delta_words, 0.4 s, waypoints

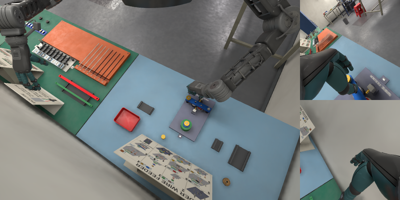R -507 563 379, 0 100 0, -6 0 -100, 96, tips 15 -12 123, 21 106 124, 4 106 125, -13 107 122. L 167 866 408, 1 100 -1, 68 -2 -73, 38, tips 15 -20 124, 24 -73 125, 6 -73 125, -10 -41 65. Base. Camera 974, -9 91 40, 100 10 0

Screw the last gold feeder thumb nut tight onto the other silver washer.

R right 0 tipaway 0 L right 127 down 48 away 18 ccw 29 close 1t500500500i500500500m500500500r500500501 B500500500
